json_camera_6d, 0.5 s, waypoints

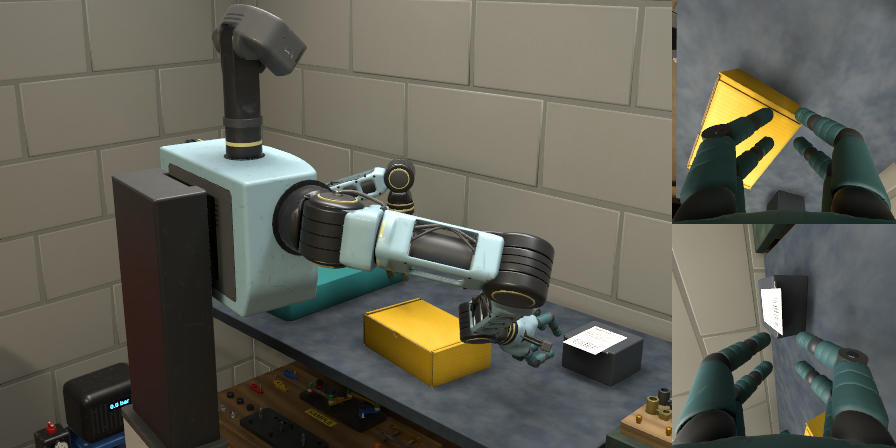R 408 226 1637, 71 23 67, -33 94 2, 26, tips 18 -21 131, 19 21 131, -19 21 131, -19 -21 131. L 148 106 1880, 4 96 28, 43 -27 86, 22, tips 19 19 131, 19 -19 131, -19 -19 131, -19 19 131. Base. Camera 1669, -1 -95 -30
{"right": {"position": [0.408, 0.226, 1.637], "rotation": [0.626, 0.238, -0.742, -0.330, 0.944, 0.025], "gripper": 0.026, "thumb": [0.018, -0.021, 0.131], "index": [0.019, 0.021, 0.131], "middle": [-0.019, 0.021, 0.131], "ring": [-0.019, -0.021, 0.131]}, "left": {"position": [0.148, 0.106, 1.880], "rotation": [-0.901, -0.086, 0.425, 0.431, -0.269, 0.861], "gripper": 0.022, "thumb": [0.019, 0.019, 0.131], "index": [0.019, -0.019, 0.131], "middle": [-0.019, -0.019, 0.131], "ring": [-0.019, 0.019, 0.131]}, "base": [0.000, 0.000, 0.000]}

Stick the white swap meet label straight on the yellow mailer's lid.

{"right": {"position": [0.442, 0.236, 1.631], "rotation": [0.637, 0.223, -0.737, -0.254, 0.964, 0.073], "gripper": 0.026, "thumb": [0.018, -0.021, 0.130], "index": [0.019, 0.021, 0.131], "middle": [-0.019, 0.022, 0.131], "ring": [-0.019, -0.022, 0.131]}, "left": {"position": [0.129, 0.103, 1.886], "rotation": [-0.849, -0.140, 0.509, 0.527, -0.280, 0.803], "gripper": 0.022, "thumb": [0.019, 0.019, 0.131], "index": [0.019, -0.019, 0.131], "middle": [-0.019, -0.019, 0.131], "ring": [-0.019, 0.019, 0.132]}, "base": [0.000, 0.000, 0.000]}
